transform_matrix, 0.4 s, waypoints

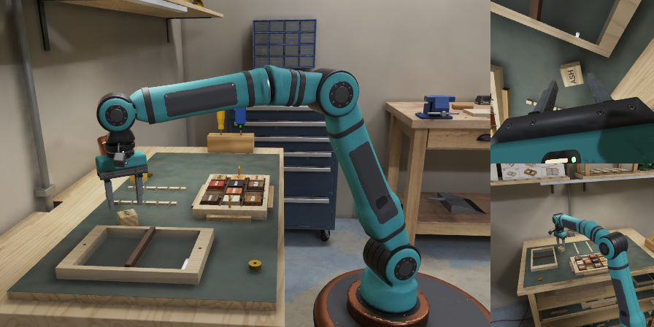R 805 289 78, 0 0 -100, 85 53 0, 58. Base. Camera 443 1218 466, 7 -95 -29, -100 -7 -1
matrix: -0.528 0.849 -0.001 0.805 0.849 0.528 -0.001 0.289 0.000 -0.002 -1.000 0.078; gripper: 0.058
base: 0.000 0.000 0.000

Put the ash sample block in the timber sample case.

matrix: -0.528 0.849 -0.001 0.805 0.849 0.528 -0.001 0.290 0.000 -0.002 -1.000 0.052
